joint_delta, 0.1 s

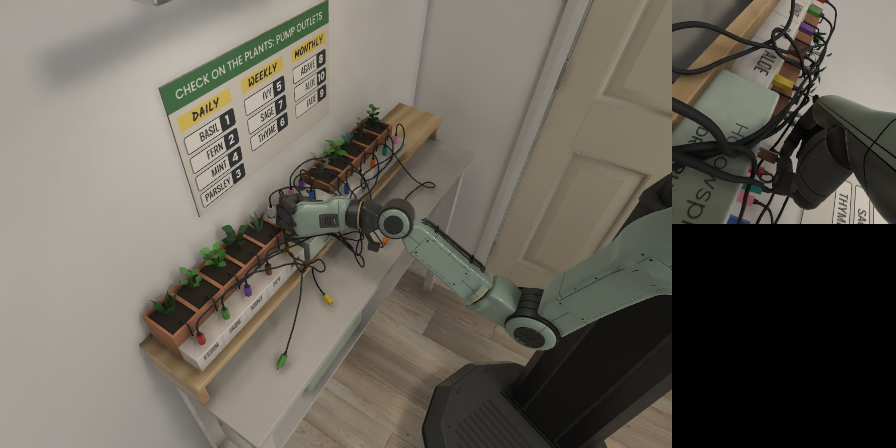R joints 64 13 105 26 -37 -101, 412 -618 193, 6 -97 -22, 99 4 10, 0, tips 22 47 129, 25 64 131, 8 52 89, -13 48 80. Torso joints 580. Base. Camera 733 48 884, -39 -57 -72, -83 56 0

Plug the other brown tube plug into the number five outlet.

R500501496502502497501t500504499i501495499m500500499r500500499 B500500500
